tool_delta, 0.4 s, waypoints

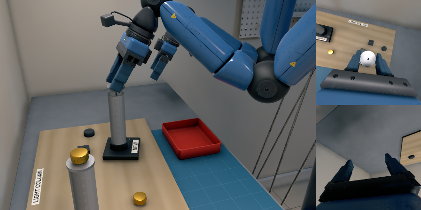R -10 360 1053, -47 88 -1, 1 0 -100, 94. L -109 268 696, -48 87 -15, -30 0 95, 44. Base. Camera 484, 0 43 90, 100 0 0

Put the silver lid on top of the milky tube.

R500500500 L495500508500500500494 B500500500
